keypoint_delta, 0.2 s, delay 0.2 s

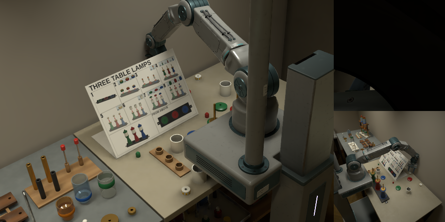R -92 1063 1730, 8 100 -3, 26 1 96, 50. Base. Camera 1899, -4 57 82, 100 7 0

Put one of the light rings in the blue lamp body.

R500507500
